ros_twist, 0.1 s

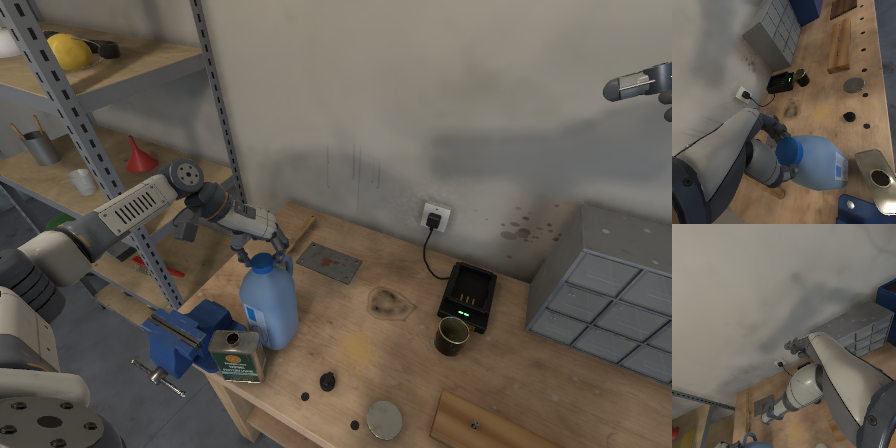R 463 -59 671, 36 78 -50, 86 -49 -14, 96, tips 15 -12 123, 21 106 124, 4 106 125, -13 107 122, -28 104 102. L 438 376 265, -1 0 -100, -61 79 0, 37, tips 15 -19 124, 24 -72 125, 6 -71 125, -10 -43 56, -22 -42 51. Camera 114 39 761, 66 35 -67, 47 -89 0

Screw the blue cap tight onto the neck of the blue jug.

right_twist: {linear: {x: 0.000, y: 0.000, z: 0.000}, angular: {x: 0.00, y: 0.00, z: 0.00}}
right_gripper: {position: 0.096}
right_thumb: {thumb_x: 0.000, thumb_y: 0.000, thumb_z: 0.000}
right_index: {index_x: 0.000, index_y: 0.000, index_z: 0.000}
right_middle: {middle_x: 0.000, middle_y: 0.000, middle_z: 0.000}
right_ring: {ring_x: 0.000, ring_y: 0.000, ring_z: 0.000}
right_little: {little_x: 0.000, little_y: 0.000, little_z: 0.000}
left_twist: {linear: {x: 0.045, y: 0.010, z: 0.002}, angular: {x: -0.01, y: 0.02, z: 0.61}}
left_gripper: {position: 0.022}
left_thumb: {thumb_x: 0.000, thumb_y: 0.000, thumb_z: 0.000}
left_index: {index_x: 0.000, index_y: 0.000, index_z: 0.000}
left_middle: {middle_x: 0.000, middle_y: 0.000, middle_z: 0.000}
left_ring: {ring_x: 0.000, ring_y: 0.000, ring_z: 0.000}
left_little: {little_x: 0.000, little_y: 0.000, little_z: 0.000}
